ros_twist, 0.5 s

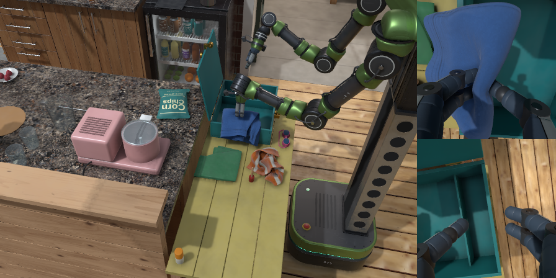R 587 -284 233, 31 0 -95, -8 -100 -2, 45, tips 0 -31 146, 12 31 147, -12 31 147. L 582 11 151, 0 0 -100, -2 -100 0, 5, tips 0 6 144, 12 -15 147, -12 -16 146. Base. Camera 438 1481 1472, 14 -68 -72, -98 -20 -1

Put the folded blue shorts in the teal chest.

right_twist: {linear: {x: 0.000, y: -0.001, z: 0.000}, angular: {x: 0.00, y: 0.00, z: 0.00}}
right_gripper: {position: 0.045}
right_thumb: {thumb_x: 0.000, thumb_y: 0.000, thumb_z: 0.000}
right_index: {index_x: 0.000, index_y: 0.000, index_z: 0.000}
right_middle: {middle_x: 0.000, middle_y: 0.000, middle_z: 0.000}
left_twist: {linear: {x: -0.001, y: -0.076, z: -0.049}, angular: {x: 0.00, y: 0.00, z: 0.00}}
left_gripper: {position: 0.000}
left_thumb: {thumb_x: 0.000, thumb_y: 0.000, thumb_z: 0.000}
left_index: {index_x: 0.000, index_y: 0.000, index_z: 0.000}
left_middle: {middle_x: 0.000, middle_y: 0.000, middle_z: 0.000}
cmd_vel: {linear: {x: 0.000, y: 0.000}, angular: {z: 0.000}}
